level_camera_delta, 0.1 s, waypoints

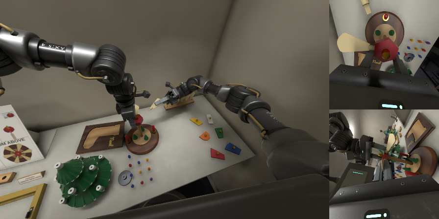R -42 408 417, -81 1 -58, -28 87 40, 2. L -150 423 314, 0 100 0, 24 0 -97, 51. Base. Camera 607, 0 74 68, 100 0 0

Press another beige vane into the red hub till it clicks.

R478512472494499509498 L499500500500500500490 B499500501
